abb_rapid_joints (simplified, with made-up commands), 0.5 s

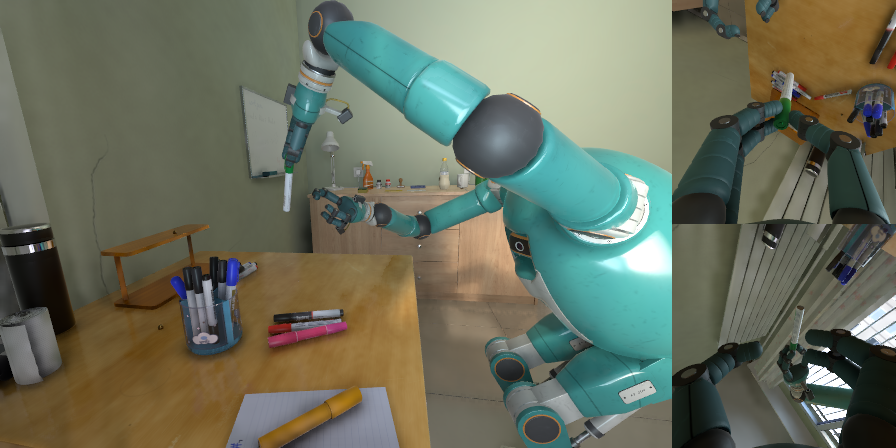R joints 87 38 -41 102 -11 -16 -54, 651 102 194, 60 75 28, -57 64 -52, 42, tips 0 -31 130, 12 29 131, -12 29 131. L joints 139 75 -59 72 -79 89 141, 664 241 311, 48 -36 -80, -15 87 -48, 6, tips 0 13 145, 12 -10 146, -12 -11 147. Torso joints 244. Camera 444 833 303, 22 -95 -21, -98 -21 -5
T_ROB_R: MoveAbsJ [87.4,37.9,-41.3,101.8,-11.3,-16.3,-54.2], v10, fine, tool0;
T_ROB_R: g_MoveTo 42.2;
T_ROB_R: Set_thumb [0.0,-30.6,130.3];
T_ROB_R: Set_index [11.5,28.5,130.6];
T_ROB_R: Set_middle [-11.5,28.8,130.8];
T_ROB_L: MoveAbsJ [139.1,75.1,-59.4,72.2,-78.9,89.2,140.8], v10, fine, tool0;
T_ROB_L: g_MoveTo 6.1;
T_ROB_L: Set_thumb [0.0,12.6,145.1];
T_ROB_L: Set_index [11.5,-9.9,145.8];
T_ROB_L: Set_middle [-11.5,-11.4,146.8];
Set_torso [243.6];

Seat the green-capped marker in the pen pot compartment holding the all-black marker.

T_ROB_R: MoveAbsJ [86.5,39.1,-41.0,103.8,-11.1,-16.7,-54.0], v20, fine, tool0;
T_ROB_R: Set_thumb [0.0,-30.2,129.9];
T_ROB_R: Set_index [11.5,29.3,130.4];
T_ROB_R: Set_middle [-11.5,29.1,130.7];
T_ROB_L: MoveAbsJ [143.0,70.8,-69.3,56.9,-100.5,92.0,159.7], v300, fine, tool0;
T_ROB_L: g_MoveTo 0.0;
T_ROB_L: Set_thumb [0.0,2.3,140.8];
T_ROB_L: Set_index [11.5,-3.2,143.1];
T_ROB_L: Set_middle [-11.5,-3.2,143.1];
